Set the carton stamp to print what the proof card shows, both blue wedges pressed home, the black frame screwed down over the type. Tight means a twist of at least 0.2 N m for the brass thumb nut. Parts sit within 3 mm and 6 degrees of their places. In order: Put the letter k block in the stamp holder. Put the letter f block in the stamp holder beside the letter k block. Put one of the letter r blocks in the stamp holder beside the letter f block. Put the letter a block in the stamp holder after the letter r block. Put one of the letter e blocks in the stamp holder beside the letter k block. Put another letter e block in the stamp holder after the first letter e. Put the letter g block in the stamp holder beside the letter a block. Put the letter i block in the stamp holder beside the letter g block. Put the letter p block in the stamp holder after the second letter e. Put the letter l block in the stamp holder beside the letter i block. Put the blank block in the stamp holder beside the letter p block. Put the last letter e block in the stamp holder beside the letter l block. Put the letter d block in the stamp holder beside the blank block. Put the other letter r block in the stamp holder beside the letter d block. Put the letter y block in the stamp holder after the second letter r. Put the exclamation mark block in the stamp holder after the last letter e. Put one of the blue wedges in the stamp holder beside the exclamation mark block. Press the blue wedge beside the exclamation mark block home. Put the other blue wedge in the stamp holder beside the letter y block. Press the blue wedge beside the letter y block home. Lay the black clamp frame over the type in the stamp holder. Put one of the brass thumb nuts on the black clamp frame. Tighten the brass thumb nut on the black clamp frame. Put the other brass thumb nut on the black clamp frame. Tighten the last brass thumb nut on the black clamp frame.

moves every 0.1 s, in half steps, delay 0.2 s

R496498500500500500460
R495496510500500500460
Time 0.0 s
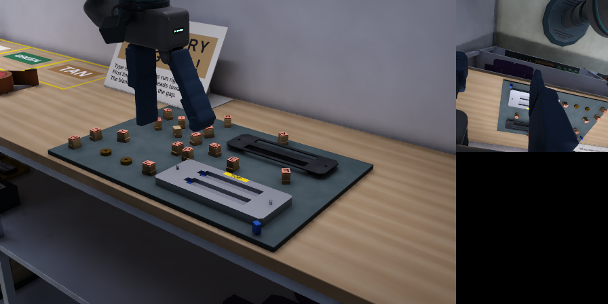C524 R473567418501600500424501565090e400440414

R493494526500502500460
R491492554500504500461
R487488585500506500500
R484486611500506500500
R479484625500506500500
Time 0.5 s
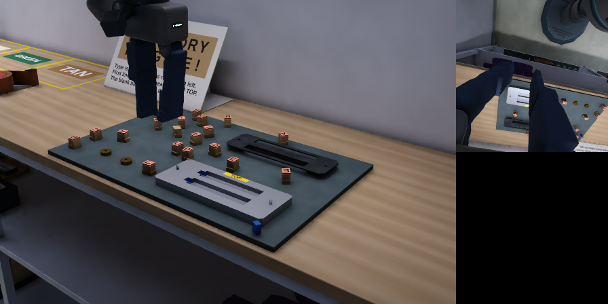C524 R472566427500600499425501566028e400440416

R475484629502508500500
R472486631502508500500
R472486631502508500500
R468486630502506500500
R465486628504506500500
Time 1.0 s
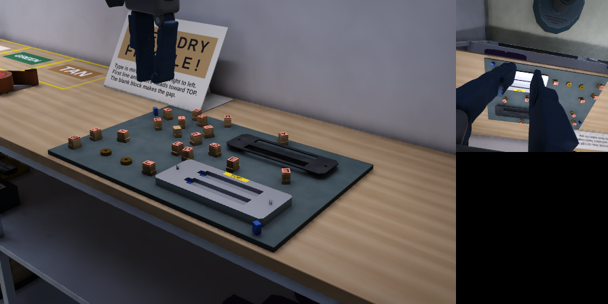C524 R466563460500600498430501571028e398440427

R461486628504506500500
R459486628502508500500
R457486628502508500500
R451488625502506500500
R447488623502506500500
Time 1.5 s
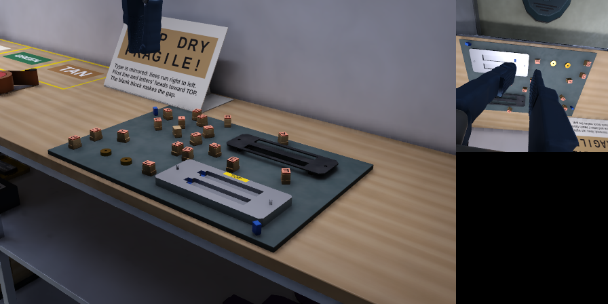C524 R457560495501600499435502576028e397443440

R441486621
R437488619504504502500
R433488614504506502500
R429490612502506500500
R425490612502506500500
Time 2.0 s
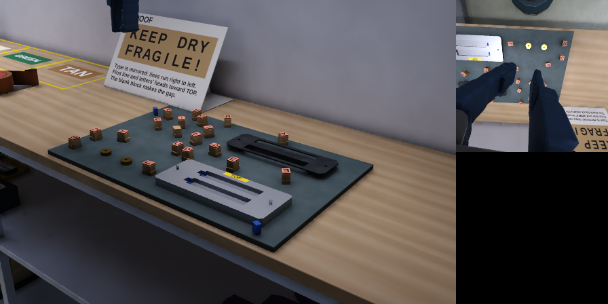C524 R443557528500600499439501579028e395449456

R424490610
R424490608502504502500
R424490608502506500500
R426490604502506500500
R430490594
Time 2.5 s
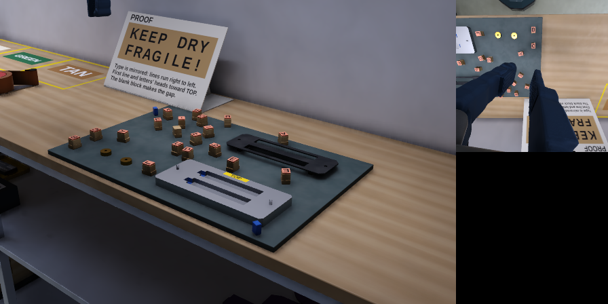C524 R423554558500600499443501582028e390458473

R446492573502502502500
R465494548
R483494523504502500500
R496496506
R500496498
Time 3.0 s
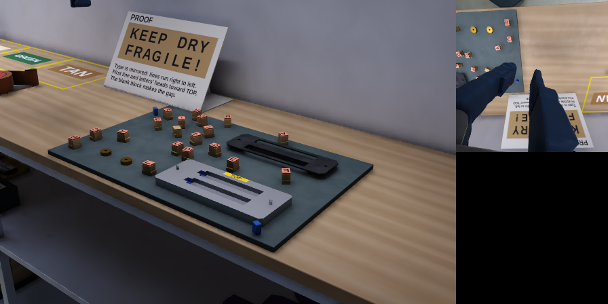C524 R409553579500600499446501584028e385470488

hold
hold
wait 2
R500494492
hold
R500494494
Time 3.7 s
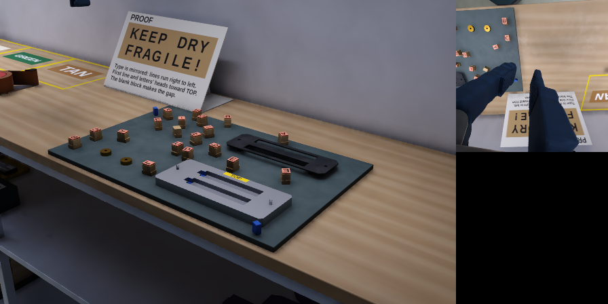C524 R408553579500600500446500584028e384471488

hold
hold
hold
B505495500
B515487500
B526478501
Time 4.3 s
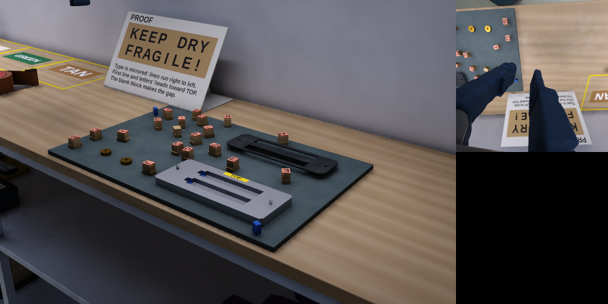C524 R408552579500600500446500584028e384470488

B536470501
B542464500
B545461500
B544462501
B541465501
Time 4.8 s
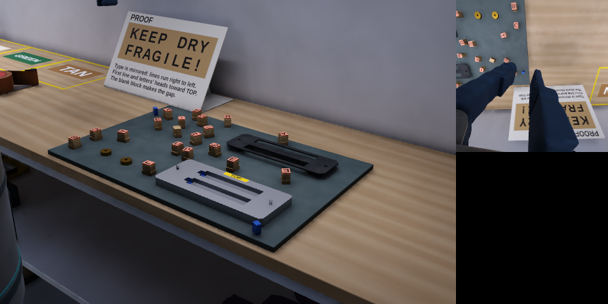C524 R428553582500600500446500584028e403471491

B534471500
B525479500
R496496496500500500500 B513489500
hold
hold
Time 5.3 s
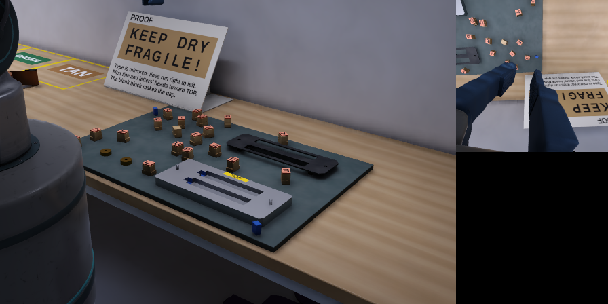C524 R453553586500600500446500584028e428470495

hold
hold
hold
hold
hold
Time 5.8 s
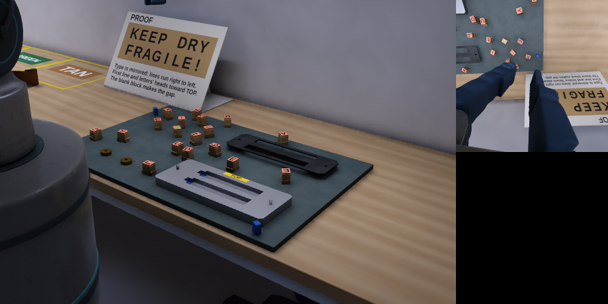C524 R453552586500600500446500584028e430470495

R500498496
R500504496e504516506
R500516496e502526506
R500526496e502538506
R500536496e502546506
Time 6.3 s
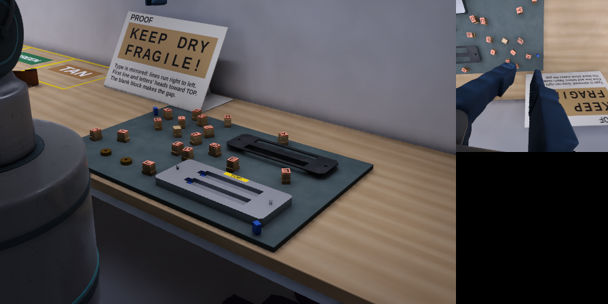C524 R453553586500600500446500584028e430471495

R500546496e502552506
R500554496e504554508
R500548496e504552506
R500540496e502550506
R500536496e502550504
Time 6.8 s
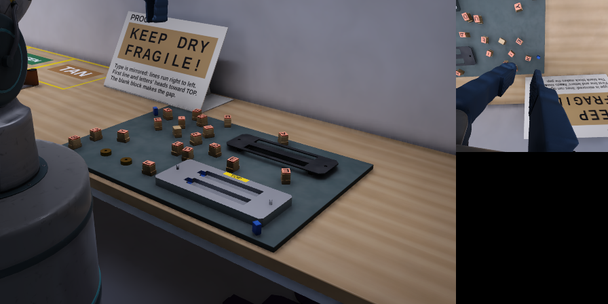C524 R453565586500600500446500584028e430481496

R500542496e502552506
R500542498e502552506
R500542498e502550506
R500536496e502548506
R500536496e502548504
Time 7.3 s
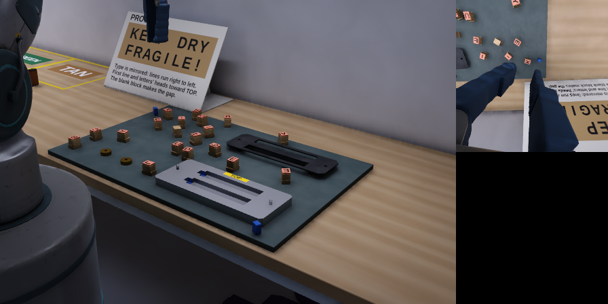C524 R453577586500600500446500584028e430493496

R500538496e502550506
R500542496e502552506
R500542496e502552506
R500540498e502550506
R500536498e502548506
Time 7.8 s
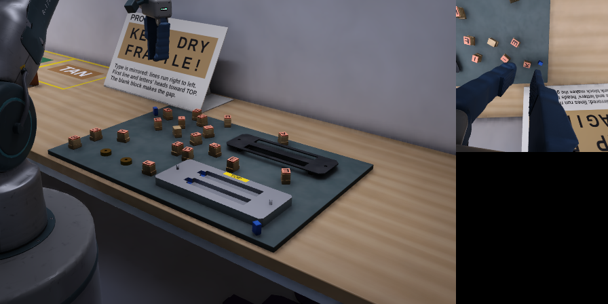C524 R453588586500600500446500584028e430505496

R500532496e502546504
R500526496e502546502
R500514496e502532504
hold
hold
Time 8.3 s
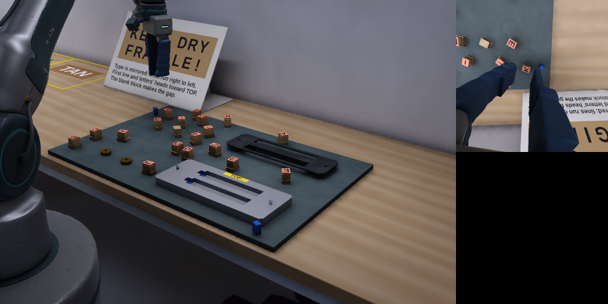C524 R453598586500600500446500584028e430516495

hold
hold
hold
R502516500
R506538502
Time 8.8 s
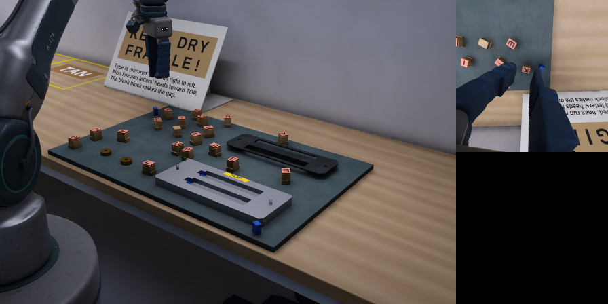C524 R453599586500600500446500584028e430517495

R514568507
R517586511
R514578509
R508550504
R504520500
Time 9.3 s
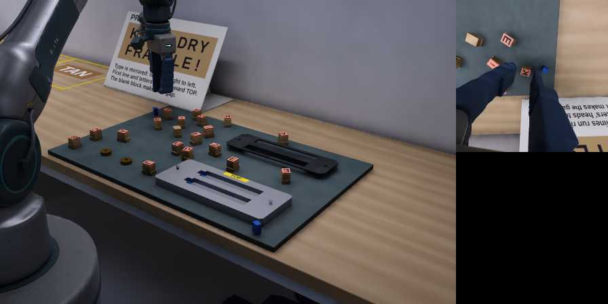C524 R456612588500600500446500584028e432523499

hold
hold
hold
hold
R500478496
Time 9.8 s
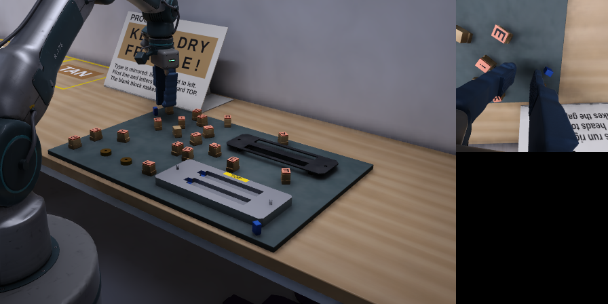C524 R457619589500600500446500584028e433526501

R500454496
R500418496
R500400496
R500412498
R500440498
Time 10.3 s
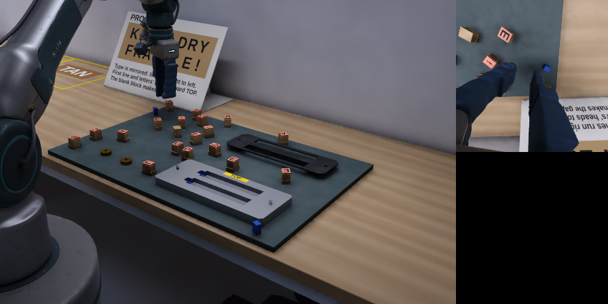C524 R457610589500600500446500584028e432523500

R500470498
hold
hold
hold
R500502498500486500500
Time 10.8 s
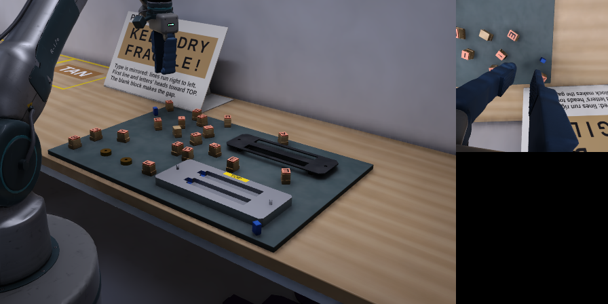C524 R457597589500600500446500584028e432521498

R500506502500468500500
R500512506500444502500
R502518508500422502500
R503524510502404500500
R503526512502396500500
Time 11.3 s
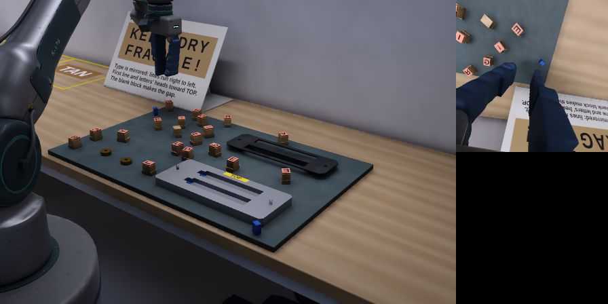C524 R457599591500600499423500564028e432523499

R501524510500394502500
R501524512500394502500
R503526512502394500500
R503526512502392500500
R503526510500392500500
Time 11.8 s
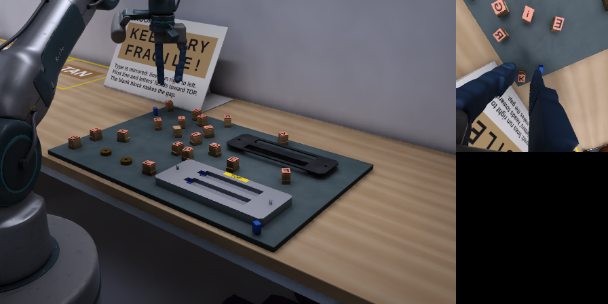C524 R458607595500600500404500473028e433529503

R501526512500394500500
R501526512500394502500
R501524512502394502500
R503524510502400500500
R504520508502412500500
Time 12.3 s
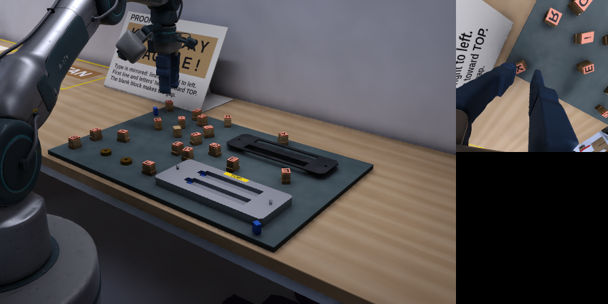C524 R458614599500600499471499404028e434537507

R502514506500434500500
R502510502500456500500
R500504500502478498500
hold
R498496496500500500500
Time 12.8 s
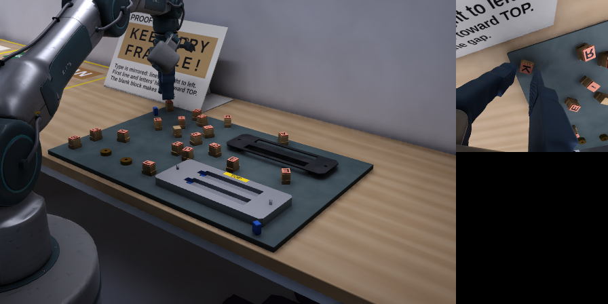C524 R459619601500600499534500406028e434543510

hold
hold
R500508496
R500522496
R500530494500498500500
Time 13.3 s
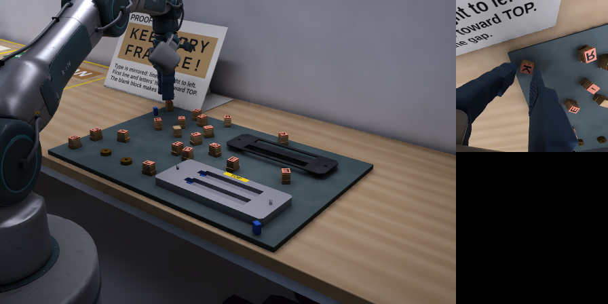C524 R459620602500600500534500406028e434543510

R500528496
R500516496
R500504498
hold
hold
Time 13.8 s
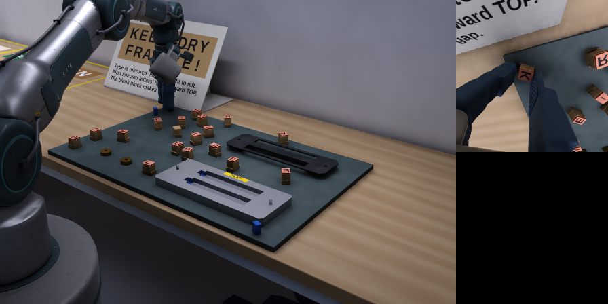C524 R459626601500600499535499406028e434545511

hold
R500496496502500500473
hold
hold
hold
hold
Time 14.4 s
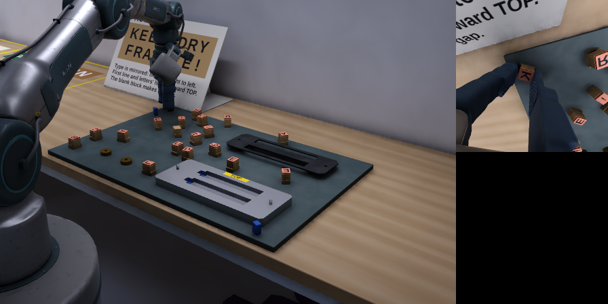C524 R459626602500600500535500406022e434544511

hold
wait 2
R498480496
R500458494
R507428480500504500500
R516414461500510500500
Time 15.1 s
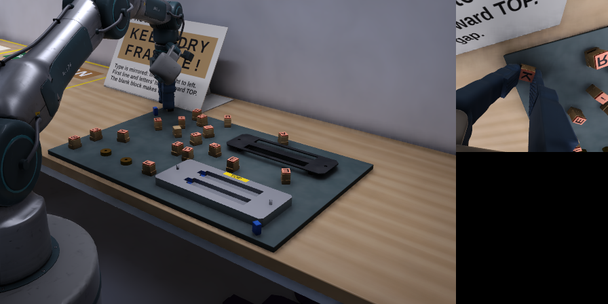C524 R459625602500600500535500406021e434544511

R528434428500516500500
R540470396498522500500
R549492379498528500500
R549496377498528500500
R549496375498528500500
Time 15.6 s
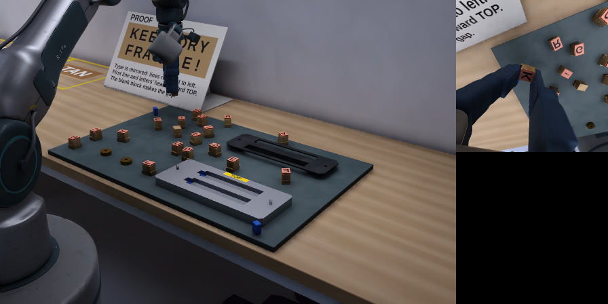C524 R465611588500600501524500403021e436524499

R549496375498528500500
R551496375498528500500
R551498377498528500500
R551498377498528500500
R551496377498528500500
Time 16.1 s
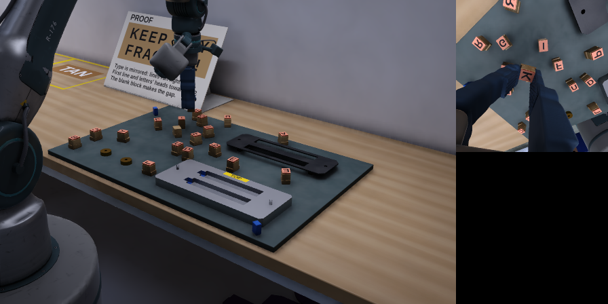C524 R478610555500600501498501400021e439504478

R551496377498528500500
R551498377498528500500
R551498379496528500500
R551496379496528500500
R551496379498528498500
